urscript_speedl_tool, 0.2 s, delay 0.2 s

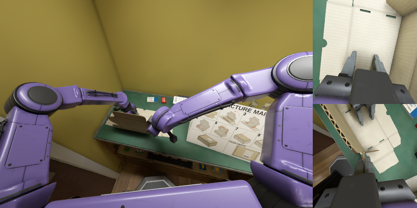R -22 508 261, -26 91 32, 55 -13 83, 6. L -138 638 392, 37 93 -8, -21 0 -98, 43. Base. Head -5 50. Camera 1516, 0 77 64, 100 0 0

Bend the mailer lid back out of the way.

speedl(in_tool([0.001, -0.013, -0.001, -0.18, -0.03, 0.58]), a=5) # right
rq_move(255) # right
speedl(in_tool([0.000, 0.000, 0.000, 0.00, 0.00, 0.00]), a=5) # left
rq_move(137) # left
set_base([0.000, 0.000, 0.00])
set_head([0.00, 0.00])
